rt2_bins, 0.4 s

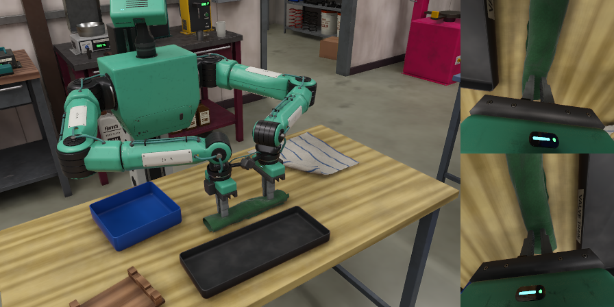R 637 -40 36, 1 1 -100, 100 -5 1, 13. L 644 121 36, 1 0 -100, -100 5 -1, 13. Base. Camera 1462 -489 736, -76 44 -48, 53 85 -4

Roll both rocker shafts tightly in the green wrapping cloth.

0 148 127 127 128 128 128 224 150 127 128 128 128 128 226 128 128 128
